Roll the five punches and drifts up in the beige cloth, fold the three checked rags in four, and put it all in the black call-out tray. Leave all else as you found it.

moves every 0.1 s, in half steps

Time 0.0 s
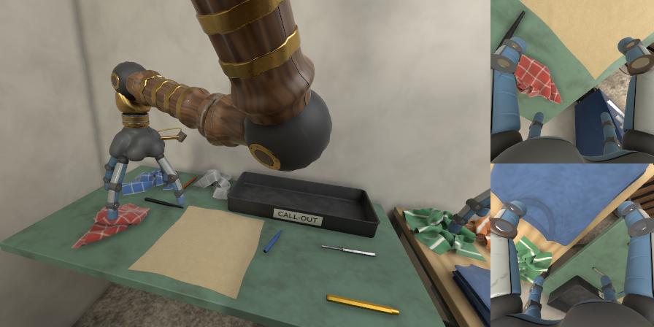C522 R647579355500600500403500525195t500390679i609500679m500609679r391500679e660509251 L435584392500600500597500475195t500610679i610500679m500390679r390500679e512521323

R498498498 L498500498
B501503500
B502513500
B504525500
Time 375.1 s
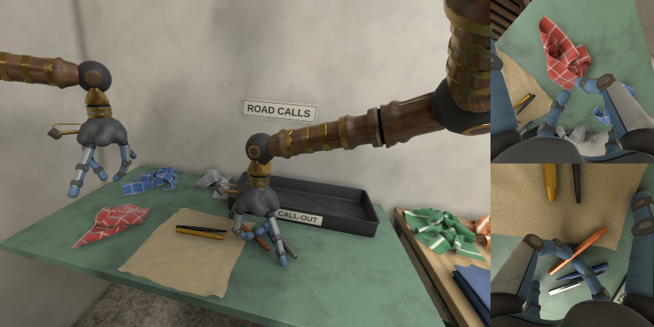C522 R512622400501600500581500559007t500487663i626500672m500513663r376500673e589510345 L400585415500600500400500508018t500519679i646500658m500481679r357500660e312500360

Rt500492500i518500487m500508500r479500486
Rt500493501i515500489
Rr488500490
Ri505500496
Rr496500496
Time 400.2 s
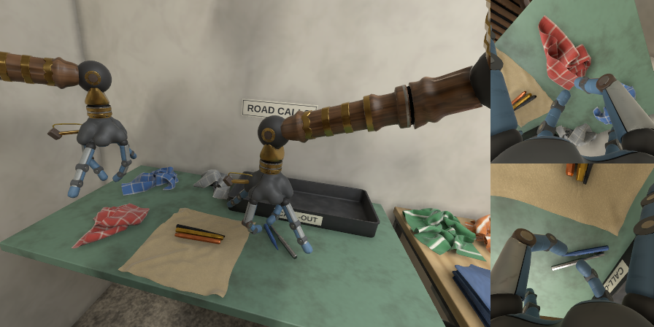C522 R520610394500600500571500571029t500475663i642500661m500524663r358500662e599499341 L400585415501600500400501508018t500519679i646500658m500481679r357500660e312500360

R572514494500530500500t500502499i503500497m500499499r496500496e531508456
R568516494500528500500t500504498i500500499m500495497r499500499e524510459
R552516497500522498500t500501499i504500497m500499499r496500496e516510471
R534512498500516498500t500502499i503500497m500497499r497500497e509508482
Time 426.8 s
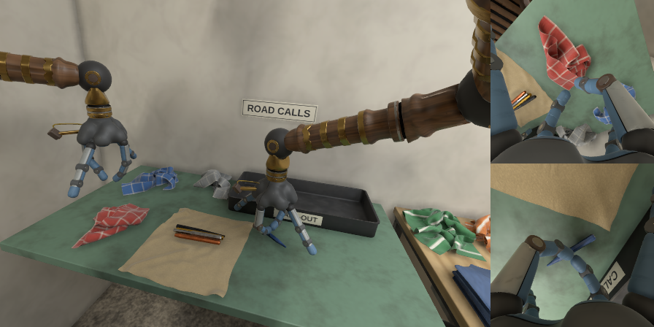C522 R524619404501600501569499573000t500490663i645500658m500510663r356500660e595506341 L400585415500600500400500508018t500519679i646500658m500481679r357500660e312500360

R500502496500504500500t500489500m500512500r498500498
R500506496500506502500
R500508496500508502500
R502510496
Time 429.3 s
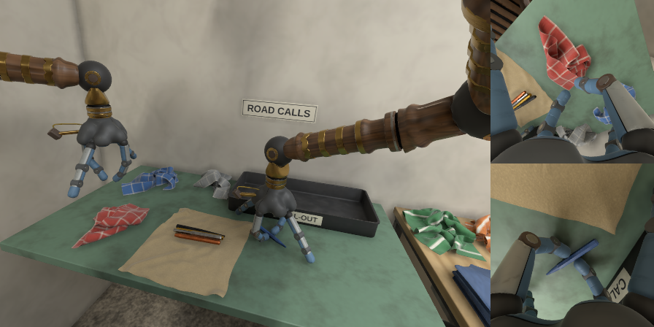C522 R524625404500600500573500569016t500482663i645500658m500518662r354500658e594510339 L400585415500600500400500508018t500519679i646500658m500481679r357500660e312500360

Rt500505500m500495500
hold
Rt500499500m501500500
Rt500501499i497500503m500497498r504500503
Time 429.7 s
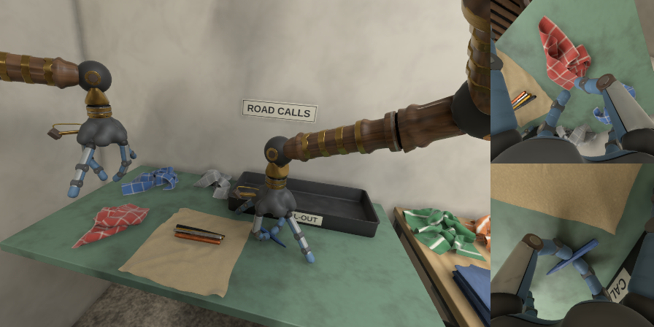C522 R524625404500600500573500569009t500486663i645500658m500515663r354500658e594510339 L400585415500600500400500508018t500519679i646500658m500481679r357500660e312500360

Rt500502498i494500505m500497497r507500506
Ri492500506m500496498r508500506
Ri492500506r508500506
Ri492500506r508500506
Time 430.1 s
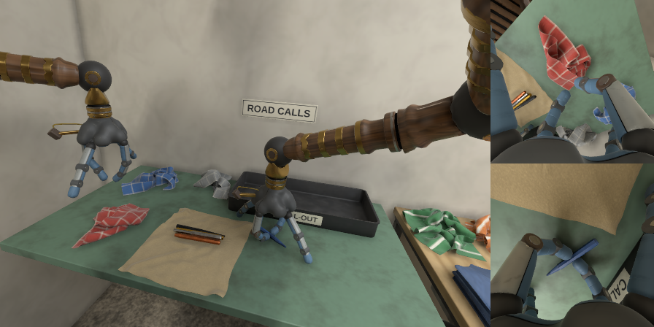C522 R524625404500600500573500569009t500486662i639500663m500515662r361500663e594510339 L400585415500600500400500508018t500519679i646500658m500481679r357500660e312500360

Ri492500506r508500506
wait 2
Ri492500505r508500506
R500504496
R498504494
R496504492i492500505
R496504492
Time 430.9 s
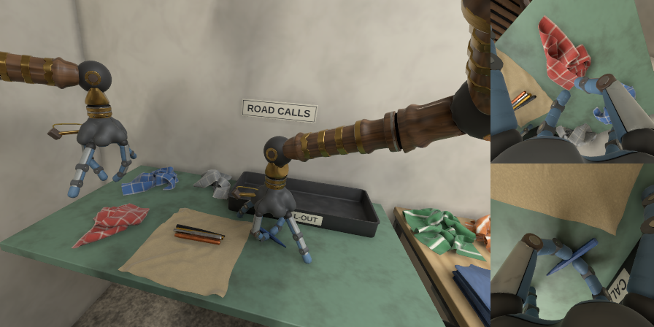C522 R524625403500600500573500569009t500486662i636501665m500515662r362501665e594510339 L400585415500600500400500508018t500519679i646500658m500481679r357500660e312500360

hold
hold
R500498496r508499506
hold
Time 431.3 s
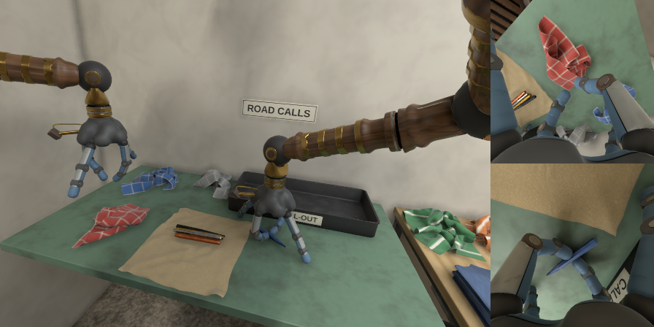C522 R523624403500600500572500569009t500486662i634501666m500515662r364501666e594510339 L400585415500600500400500508018t500519679i646500658m500481679r357500660e312500360

R500496496i494499504r508499505
R500490496r505499503
R500484496
R500482498i495500503r505500503
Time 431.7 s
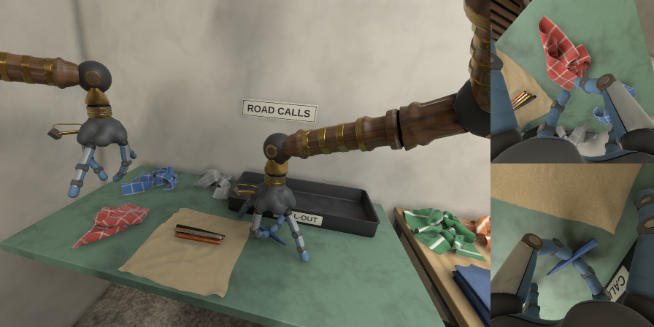C522 R523622403500600500573500569009t500486662i629500670m500515662r370500670e595509339 L400585415500600500400500508018t500519679i646500658m500481679r357500660e312500360

R500480498i495500503r506500503
R502480498
Ri496500503r504500502
Ri496500503r504500502
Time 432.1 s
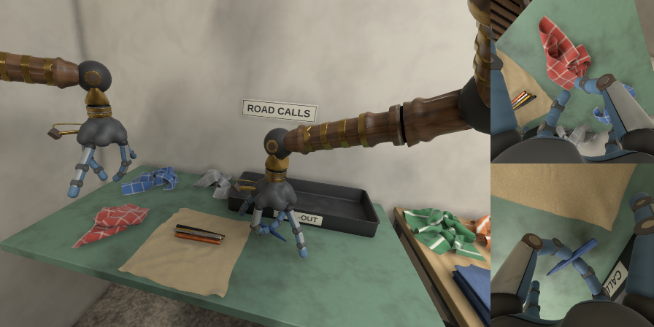C522 R523619403500600500573500569009t500486662i624500673m500515662r376500673e596508339 L400585415500600500400500508018t500519679i646500658m500481679r357500660e312500360

R500498498
hold
R500496498
R496492496500496500500
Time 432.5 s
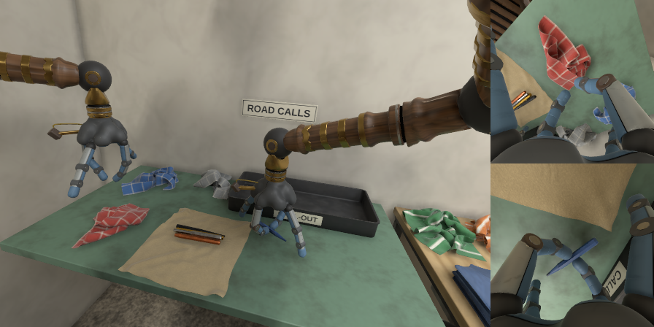C522 R523619403500600500572500569009t500486662i621500675m500515662r379500675e596508339 L400585415500600500400500508018t500519679i646500658m500481679r357500660e312500360

R488486495500490500500
R472480494500484500500e489484523
R458476494500482500500e482484531
R448480493500482500500e476490533
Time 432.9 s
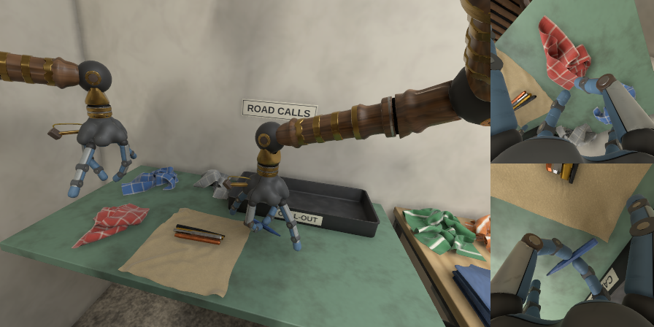C522 R516615402500600500563500577009t500486662i621500675m500515662r379500675e594505343 L400585415500600500400500508018t500519679i646500658m500481679r357500660e312500360

R444486495500482500500
R444490495500482500500
R446496495500482500500
R446498495500482500500
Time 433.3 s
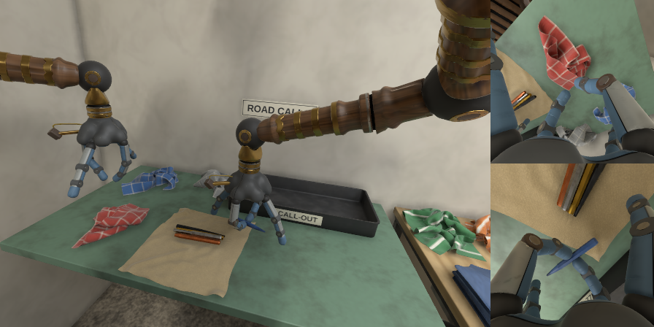C522 R503613401500600500552500585009t500486662i621500675m500515662r379500675e587505350 L400585415500600500400500508018t500519679i646500658m500481679r357500660e312500360

R444500497500484500500e460502532
R444500497502484502500e460500532
R444500497502486502500e460504530
R444500497500486500500e456506530
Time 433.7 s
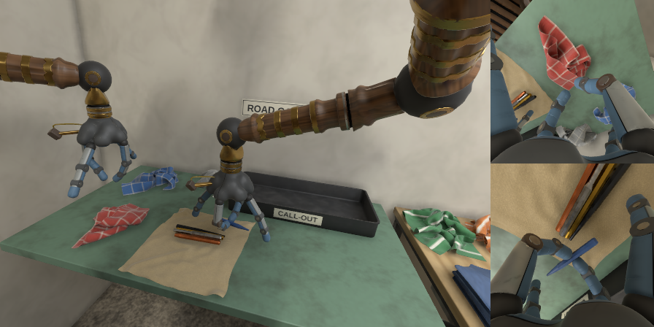C522 R492614401500600500543500590009t500486662i621500675m500515662r379500675e579506356 L400585415500600499400500508018t500519679i646500658m500481679r357500660e312500360

R444498497500486500500e454506527
R442498497500486502500e454506525
R444500499500486502500e452506525
R446500499502484500500e452504525
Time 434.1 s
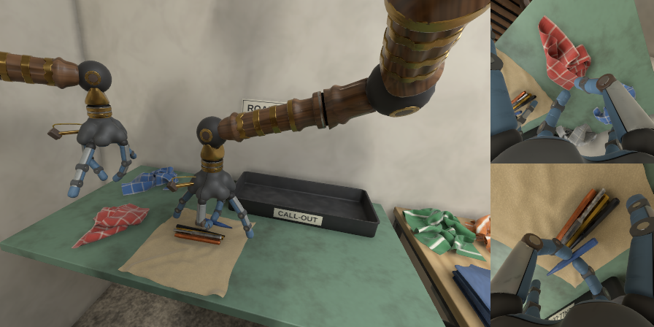C522 R478614401500600500531500595009t500486662i621500675m500515662r379500675e569507362 L400585415500600500400500508018t500519679i646500658m500481679r357500660e312500360

R450502499502482500500e455502523
R456510500500484500500
R462516502500488502500
R476520501502492502500
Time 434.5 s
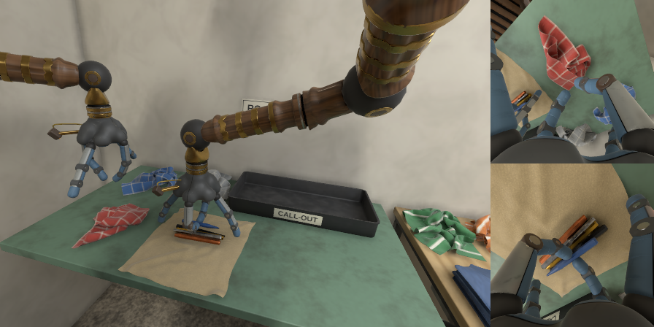C522 R468617402500600500521500598009t500486662i621500675m500515662r379500675e559508366 L400585415500600500400500508018t500519679i646500658m500481679r357500660e312500360

R490520499
R498512498
hold
hold
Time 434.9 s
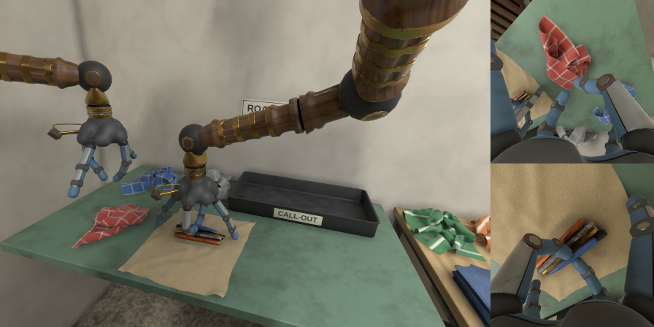C522 R467619402500600500520500598009t500486662i621500675m500515662r379500675e558510366 L400585415500600500400500508018t500519679i646500658m500481679r357500660e312500360

hold
R500498498500500500500
Rt500501500m500498499
Rt500499500m500499500
Rm500501500
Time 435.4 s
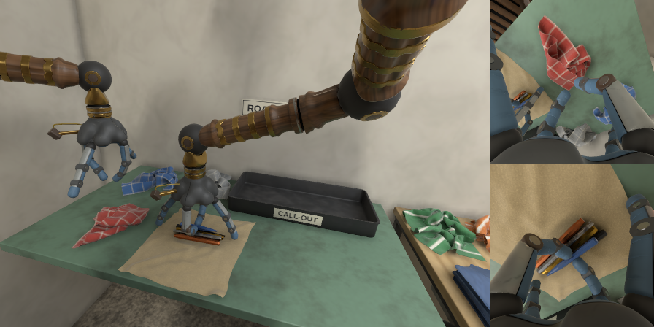C522 R467619402500600500520500598009t500486662i621500675m500515662r379500675e558510366 L400585415500600500400500508018t500519679i646500658m500481679r357500660e312500360

Rt500498500i502500499m500502500r498500499
Rt500496500i503500498m500504500r497500498
Rt500495500m500505500
Ri509500495r491500495
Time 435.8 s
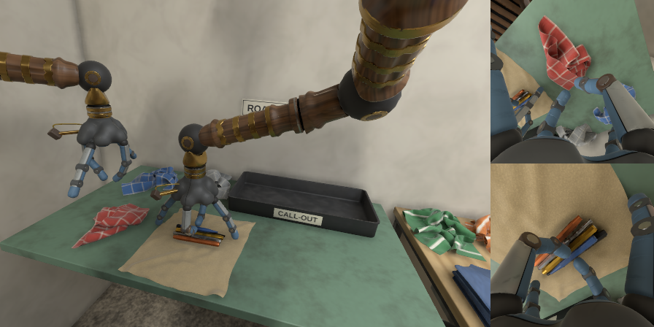C522 R467619402500600500520500598016t500482662i623500673m500518662r377500673e558510366 L400585415500600500400500508018t500519679i646500658m500481679r357500660e312500360

Ri514500491r485500491
Rt500499501i517500488r483500489
Ri514500490r486500490
Ri510500492r491500493
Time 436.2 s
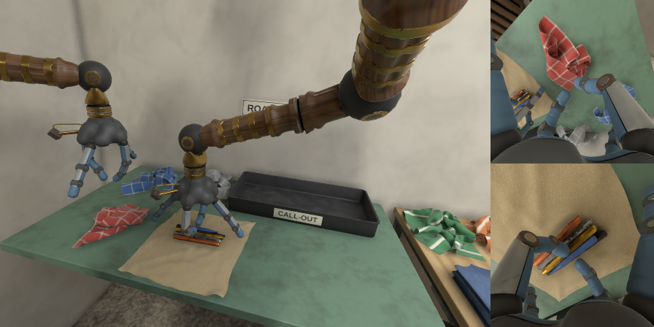C522 R467619402500600500520500598021t500480663i638500664m500520662r362500664e558510366 L400585415500600500400500508018t500519679i646500658m500481679r357500660e312500360

Rt500499500r495500495
Ri502500498
R502492498t500499500i505500496m500501500r498500498
R502480498t500499500i505500496r495500496
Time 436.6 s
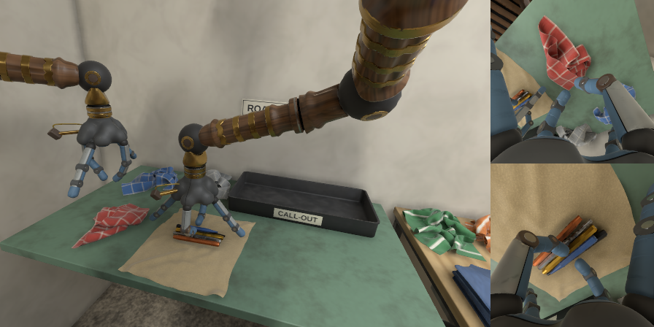C522 R467619402500600500520500598022t500479663i642500661m500520663r359500662e558510366 L400585415500600500400500508018t500519679i646500658m500481679r357500660e312500360

R506462498500498500500t500496500m500504500r495500496e505476510
R510448499500496500500e513466511
R524446501500492500500
R542454502498484500500
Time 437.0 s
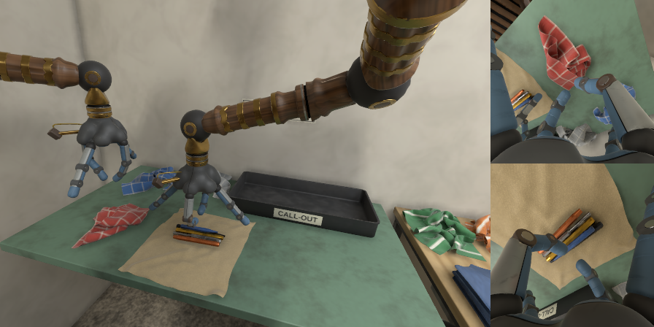C522 R470609402500600501516499599029t500475663i645500659m500524662r355500659e562504367 L400585415500600500400501508018t500519679i646500658m500481679r357500660e312500360

R556462503498482500500
R562468501500484500500e545466490
R564472502500486498500
R562472503500488500500
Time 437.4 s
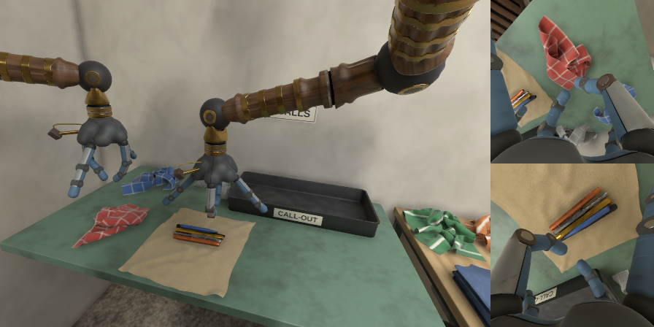C522 R481603403500600500505500600030t500475663i645500659m500524663r355500659e573496364 L400585415500600500400501508018t500519679i646500658m500481679r357500660e312500360

R562474505500490500500
R566474504498490500500e543472480
R566474502498490500500e541466482
R564474504500490500500
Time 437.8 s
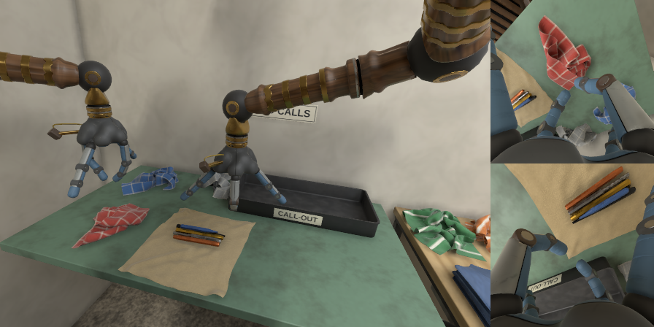C522 R497596405500600500495500600030t500475663i645500659m500524663r355500659e584489359 L400585415501600500400501508018t500519679i646500658m500481679r357500660e312500360

R556478503500492498500
R542484500500494498500
R526490499
hold
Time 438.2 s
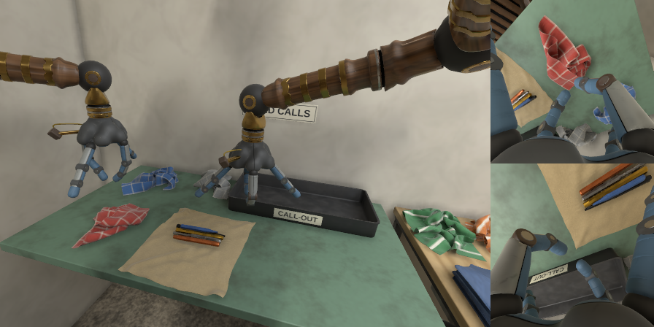C522 R506593405500600500491500600030t500475663i645500659m500524663r355500659e590486355 L400585415500600500400500508018t500519679i646500658m500481679r357500660e312500360

R502498498500500500500
hold
hold
Rt500497503m500504503
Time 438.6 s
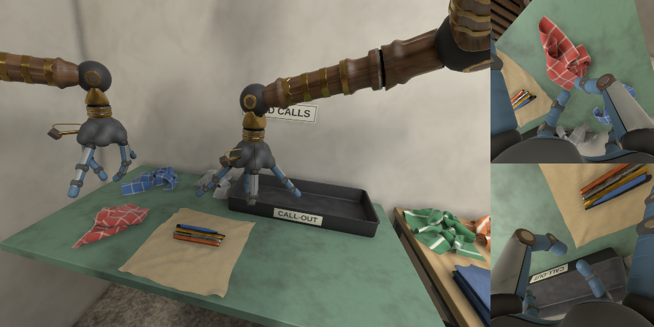C522 R506593405500600500490500600030t500475663i645500659m500524663r355500659e590486355 L400585415500600500400500508018t500519679i646500658m500481679r357500660e312500360

Rt500479514m500522514
Rt500449520m500548520
Rt500432514m500568514
Rt500438502m500562504
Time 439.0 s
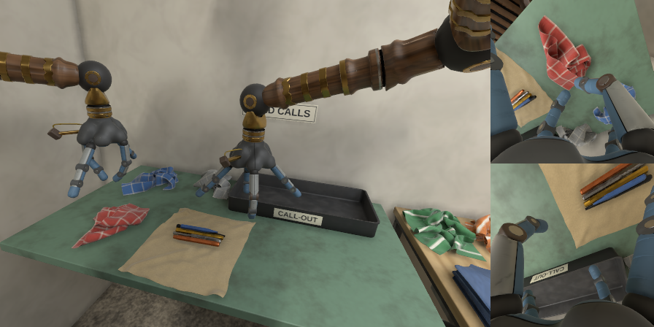C522 R506593405500600500491500600141t500417684i645500659m500578683r355500659e590486355 L400585415500600500400500508018t500519679i646500658m500481679r357500660e312500360

Rt500461495m500543496
Rt500483496
Rm500509498
hold
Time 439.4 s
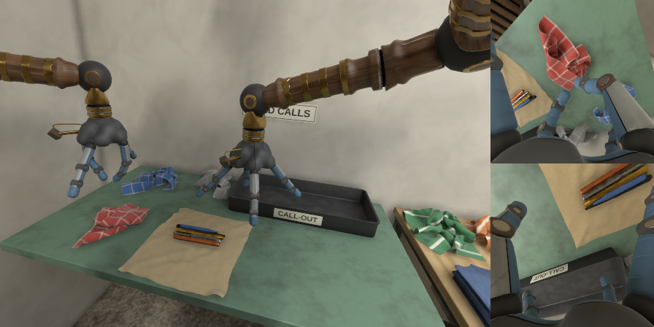C522 R506593405500600500491500600195t500391679i645500659m500608679r355500659e590486355 L400585415500600500400500508018t500519679i646500658m500481679r357500660e312500360

hold
R502500498500498500500t500502500i501500499m500499500 L506498498t500501500m500499500
R502500500500496500500t500512500m500493500 L510498501500502500500t500502500m500498500
R500500500500492500500t500513500m500488500 L518500503
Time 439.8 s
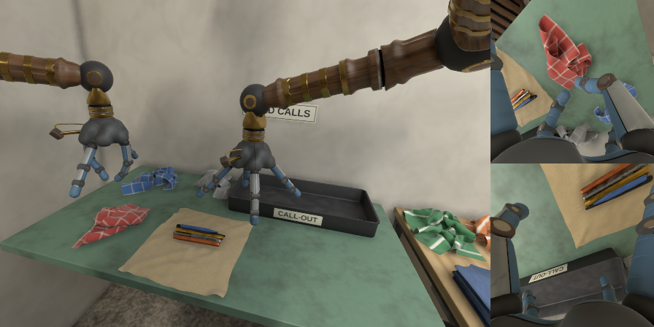C522 R506593406500600500488500599188t500398679i644500659m500606679r355500659e590486355 L401585416500600499400501509020t500520679i646500658m500480678r357500660e313500361

R500498502500490500500t500511500i502500498m500489500 L522500505500502500500
R502500502500490500500t500506500m500489500 L524500505500504500500
R502500500500488500500t500505500m500489500 L524500505
R500500500500488500500t500504500m500489500 L524502503502504500500
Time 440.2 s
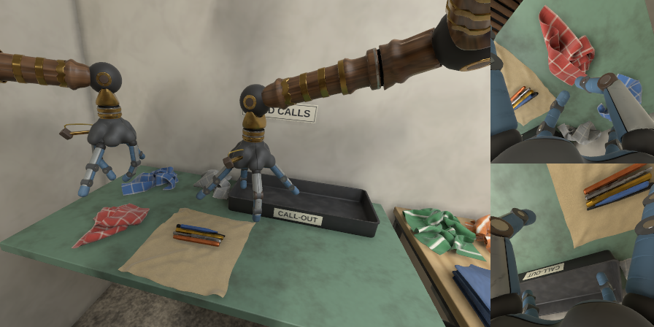C522 R506593406500600500480500598164t500408679i644500660m500591679r355500659e590485356 L406586418500600499401501511021t500521679i646500658m500480679r357500660e316501365

R500498502500490500500t500505500m500489500e494492508 L524502503
R500500502500490500500t500507500m500489500 L524502505500504500500
R500500502502488500500t500508500m500489500 L522502505
R502500502502488502500t500508500m500489500 L522502505500502500500
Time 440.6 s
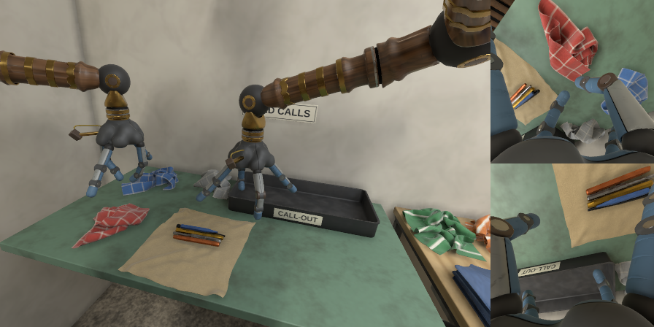C522 R506593407500600500471500596143t500416679i644500660m500578679r355500659e589484357 L411587419500600499401501513021t500521679i646500658m500480679r357500660e320502369

R502500502500490502500t500507500m500489500 L522500503502504500500
R502500500500490500500t500507500m500488500 L522500503
R500500500500490500500t500508500m500488500 L522502505500504500500
R500500502500490500500t500508500m500488500 L520502505
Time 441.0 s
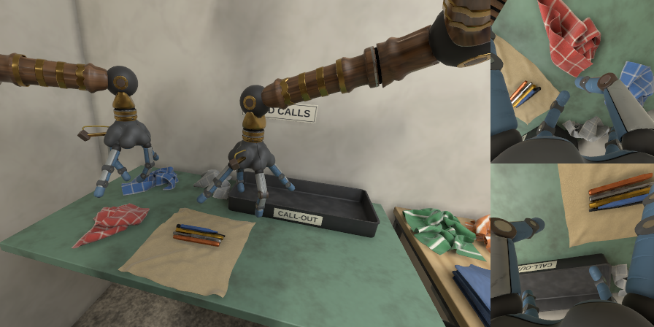C522 R506594408500600500464500593120t500425679i644500660m500565679r355500659e588484357 L416588421500600499401500516021t500521679i646500658m500480679r357500660e323503373

R502500502500490500500t500508500m500488500 L522502503500502500500
R502500500500488500500t500510500m500495500 L522502503502504500500
R500502500500488500500t500512500m500495500 L520502505502504500500
R500502500500490500500t500512500 L520502503500504500500
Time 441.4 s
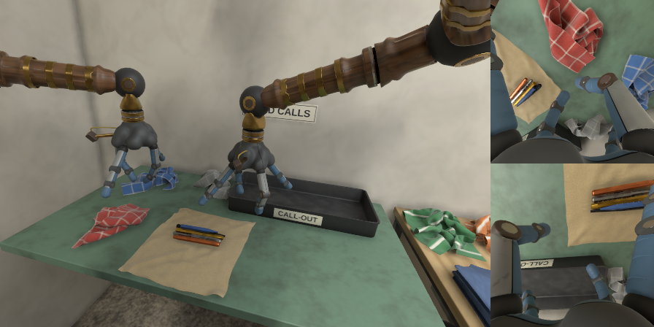C522 R506594409500600500456500590099t500437679i644500660m500557679r355500659e588483358 L420589422500600500402500519021t500521679i646500658m500480679r357500660e327504376

R500500502502490500500t500501499m500496499 L520502503
R502500502502490500500t500503499i500500499m500492498r501500501e496492506 L520502503500502500500
R502502500500490500500t500504500i502500498m500499500r499500499 L520502503502504500500
R500502502500488500500t500504500m500497500 L518502503502504500500
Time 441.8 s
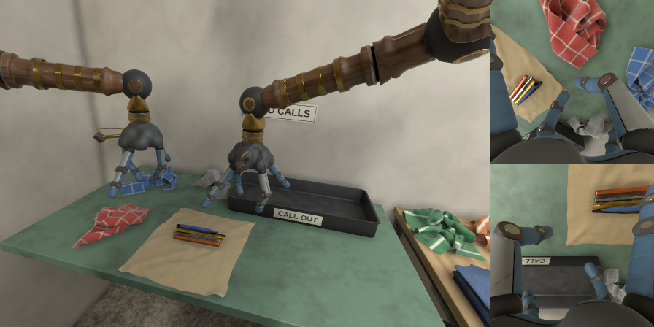C522 R506595410500600500449500586089t500443678i641500662m500552678r356500659e587482359 L424589423500600500402500521021t500521679i646500658m500480679r357500660e330505379

R500500502500488500500t500506499i500500499m500495499r503500502 L518502503500504500500
R500500500500490500500t500502500i505500496m500503500r498500498 L520502503
R502502500500490500500r496500496 L518504503500502500500
R502502500500490500500r495500496 L518504503500504500500
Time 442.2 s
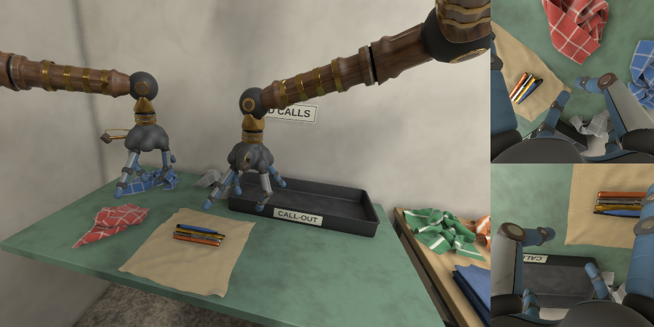C522 R506595411500600500442500582087t500446678i642500662m500552678r359500662e586482360 L427590425500600499403500523021t500521679i646500658m500480679r357500660e333506382

R500502500500490500500r495500496 L518502503502504500500
R500502502500488500500i503500497r495500496 L516502501502504500500
R502500502502488500500r498500498 L516502501
R502500500502490500500 L516502503500502500500
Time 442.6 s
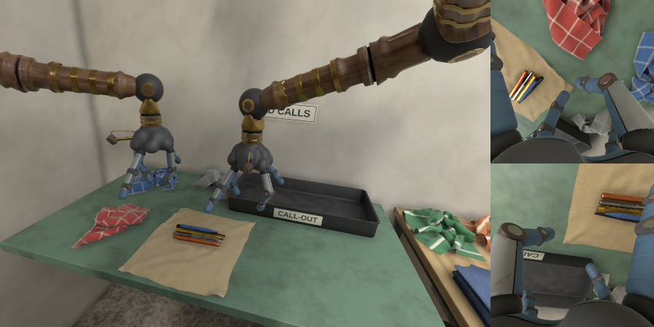C522 R506596411500600500435500576089t500446679i643500660m500555678r354500658e586482360 L431591426500600500403500526021t500521679i646500658m500480679r357500660e336506384

R502502500500490502500i504500497 L516502503500504500500
R500502502500490502500 L516504501
R500502502500490500500t500502500i502500498m500498500 L516504501500504500500
R500502500500488500500t500508500i501500499m500492500 L516504503
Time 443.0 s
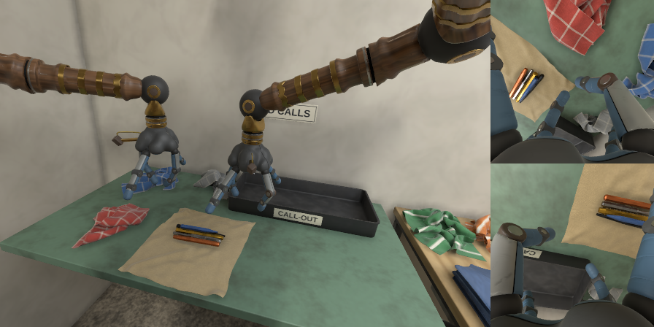C522 R506597412500600500429500570088t500447678i646500657m500554678r354500658e585482360 L434593427500600499404500529021t500521679i646500658m500480679r357500660e339507386

R500502502500488500500t500511500m500489500 L518504503502502500500e519498515
R500502502500490500500t500511500m500489500 L518506501502502500500
R500502502500490500500t500511500m500489500 L518506503500504500500
R500504502500490500500t500511500m500489500e492496508 L518506503500504500500
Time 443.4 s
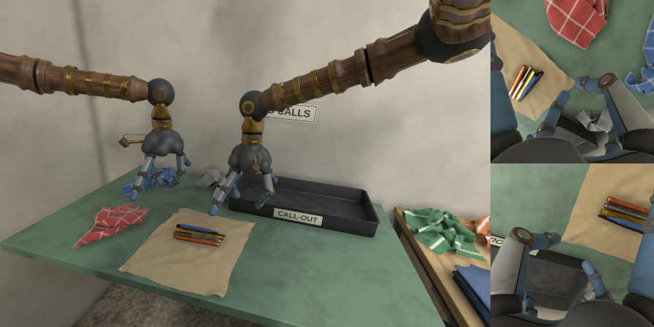C522 R505598413500600500423500564061t500461679i646500657m500541679r354500658e584482361 L438594428500600500405500531021t500521679i646500658m500480679r357500660e343507388

R500504502502490500500t500511500m500489500 L518506503
R500504502502490500500t500511500m500488500 L518506501500502500500
R502504502500488500500t500511500m500488500 L516506501500504500500
R502504502500488500500t500510500m500488500 L516508503
